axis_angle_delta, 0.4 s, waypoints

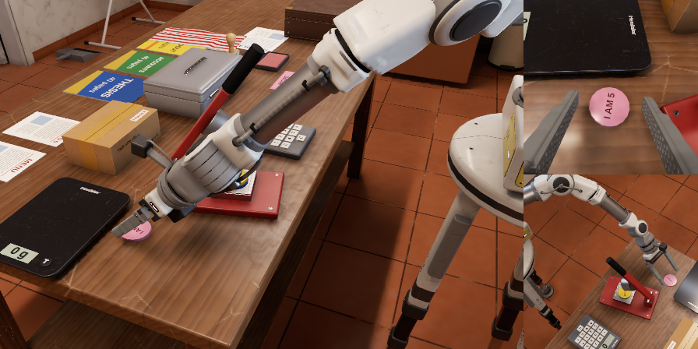R 639 358 40, 70 -10 -71, -14 -99 0, 72. Camera 219 829 564, 30 -75 -59, -93 -38 0

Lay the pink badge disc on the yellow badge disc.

position: 0.3 0.0 -0.3; rotation: 0.45 -0.28 0.85 0.4
